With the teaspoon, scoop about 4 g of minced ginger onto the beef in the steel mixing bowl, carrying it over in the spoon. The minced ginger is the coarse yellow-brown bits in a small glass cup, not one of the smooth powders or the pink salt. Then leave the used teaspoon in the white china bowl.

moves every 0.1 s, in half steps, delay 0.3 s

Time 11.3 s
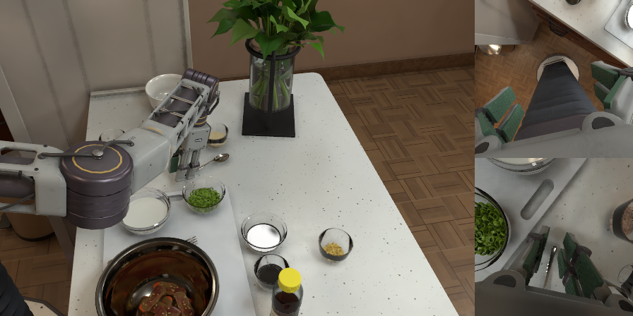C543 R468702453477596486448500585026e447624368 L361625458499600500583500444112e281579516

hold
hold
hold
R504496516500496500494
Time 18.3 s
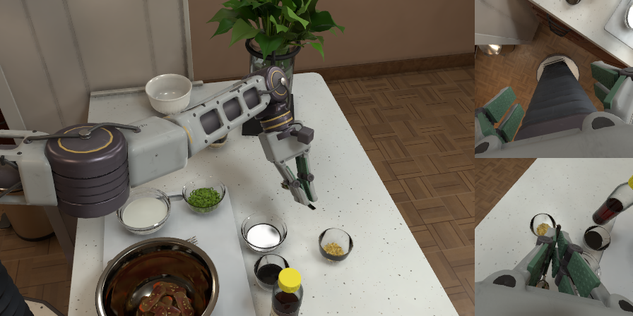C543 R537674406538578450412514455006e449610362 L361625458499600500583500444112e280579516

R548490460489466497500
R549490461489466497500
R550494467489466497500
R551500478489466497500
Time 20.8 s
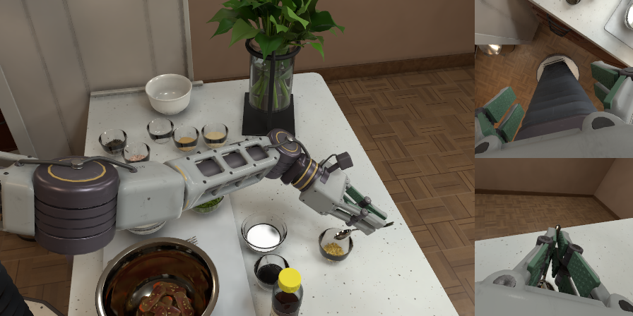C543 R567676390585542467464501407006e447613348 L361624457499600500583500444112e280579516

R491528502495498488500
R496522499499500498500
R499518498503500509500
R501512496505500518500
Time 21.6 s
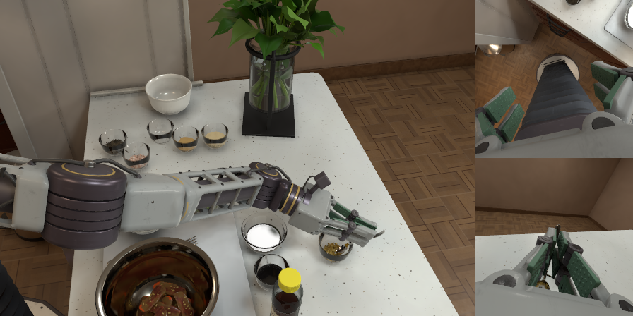C543 R566686391590530469467500406006e447617352 L361625458499600500583500444112e280579516

R493502502506500516500
R492502500504500514500
R492500500504500514500
R494500500504500514500
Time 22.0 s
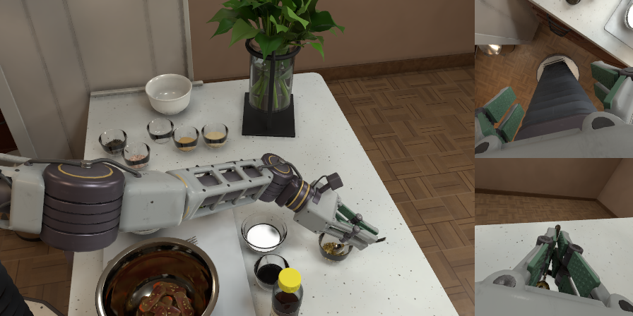C543 R566689391584546471467500406006e447616351 L361625457499600500583500444112e280579516

R496498499506500516500
R499498498505500518500
R503496497506500521500
R505496497509500526500
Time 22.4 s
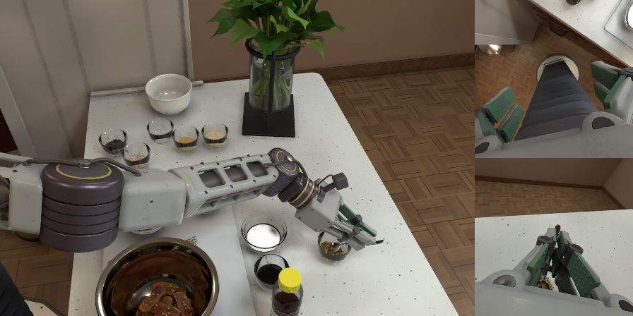C543 R565690391578556473467500406006e447615351 L361625457499600500583500444112e280579516

R505494497510500528500
R503488497509500526500
R501478498507500519500
R499466498503500511500
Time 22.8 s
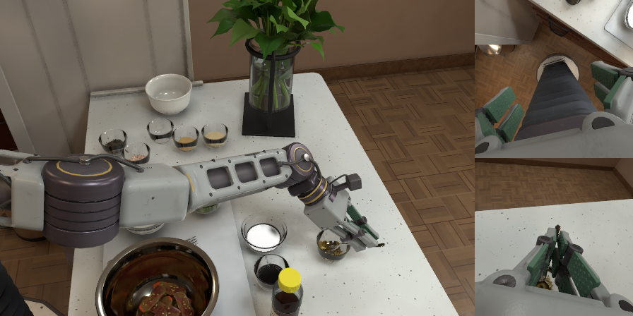C543 R567690391568570476467500406006e448615353 L361625457499600500583500444112e280579516

R501456496502500507500
R504452495502500507500
R501466496
hold
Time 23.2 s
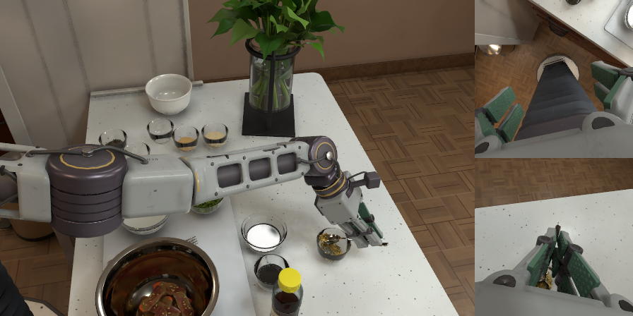C543 R568687391557580480467500405006e448614357 L361625458499600500583500444112e280579516

hold
hold
hold
hold
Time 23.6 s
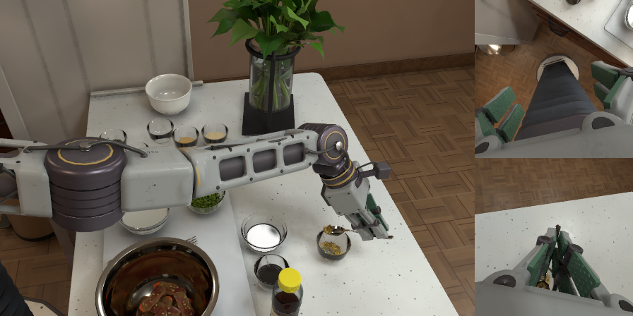C543 R569681390554582481467500405006e448612358 L361624457500600500583500444112e280579516

R495492496
hold
hold
R494494498
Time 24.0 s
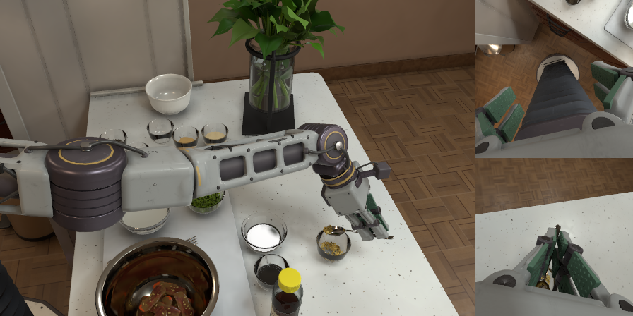C543 R569681390554582481467500405006e448612358 L361625457499600500583500444112e280579516

hold
hold
R479484494499498498500
R464474487499498496500
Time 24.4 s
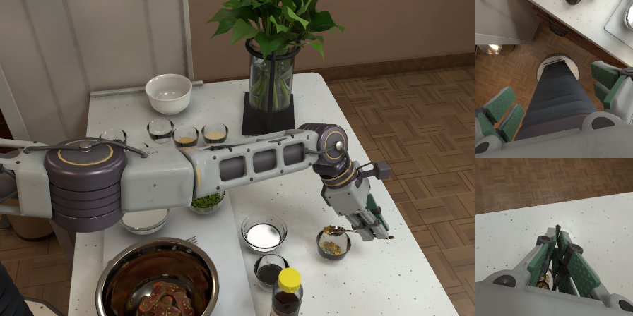C543 R569681390554582481467500405006e448612357 L361625457499600500583500444112e280579516

R458468481500496494500
R457470483500496494500
R455470482499496496500
R449464483498496493500
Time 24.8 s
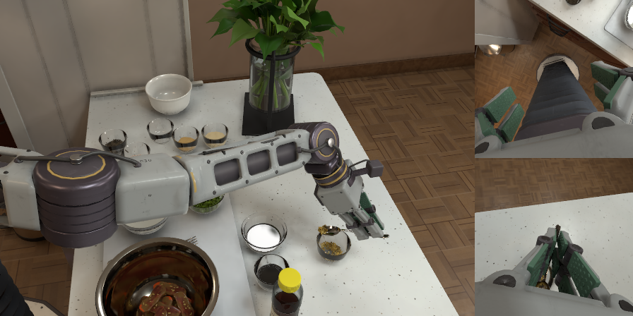C543 R565678388556581481468500405006e448610350 L361625458499600500583500444112e280579516

R444458479498496493500
R436456477498494493500
R429450472497494491500
R424448469497494489500
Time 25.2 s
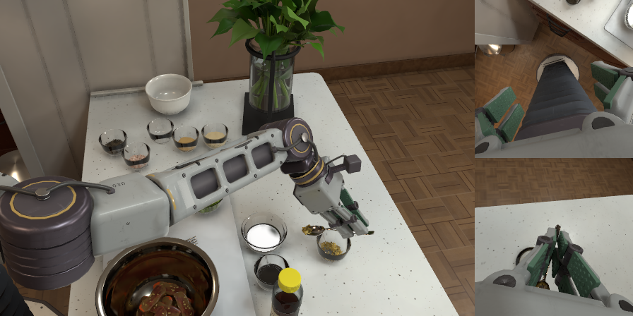C543 R555672385561577483472501404006e444608334 L361625457499600500583500444112e280579516

R418444467497492489500e452504425
R414442468497492489500e447510426 Le507506498
R410442467497492489500e440512428
R412444467496492486500e438508434
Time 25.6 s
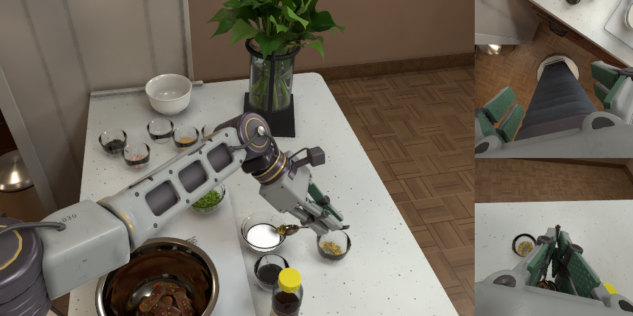C543 R540662379568572485477501403006e435606316 L361624457499600500583500444112e280579516

R412462465496494484500
R413480463495496482500
R415506462494498477500
R416528460495500474500e435500458
